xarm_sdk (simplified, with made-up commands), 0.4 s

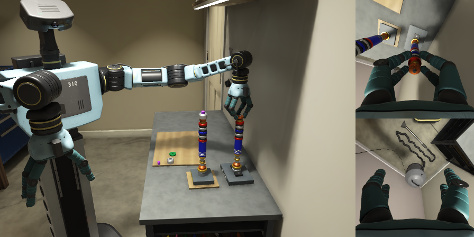R 529 -172 313, 0 0 -100, 0 100 0, 112, tips 19 -66 131, 19 66 131, -19 66 131, -19 -66 131. L 502 546 283, 0 -1 -100, 32 95 0, 13, tips 19 16 129, 19 -13 128, -19 -20 130, -19 20 130. Base. Camera 1080 -300 658, -70 62 -36, 67 74 -2
right.set_servo_cartesian([529.3, -172.1, 312.8, -180.0, -0.1, -180.0])
right.set_gripper_position(850)
right.move_thumb(18.6, -65.8, 131.2)
right.move_index(18.6, 65.7, 131.2)
right.move_middle(-18.6, 65.7, 131.2)
right.move_ring(-18.6, -65.7, 131.2)
left.set_servo_cartesian([501.7, 546.4, 283.2, -179.7, 0.2, 161.6])
left.set_gripper_position(96)
left.move_thumb(18.6, 16.0, 129.2)
left.move_index(18.6, -12.8, 128.3)
left.move_middle(-18.6, -19.7, 130.3)
left.move_ring(-18.6, 19.5, 130.4)
base.move(0.0, 0.0, 0.0)

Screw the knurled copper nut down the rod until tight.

right.set_servo_cartesian([529.7, -172.3, 312.5, -180.0, -0.2, -180.0])
left.set_servo_cartesian([515.1, 558.6, 282.9, -180.2, 0.4, 103.3])
left.set_gripper_position(98)
left.move_index(18.6, -12.9, 128.2)
left.move_middle(-18.6, -13.0, 128.0)
left.move_ring(-18.6, 13.2, 128.3)
base.move(-0.1, -0.1, 0.0)
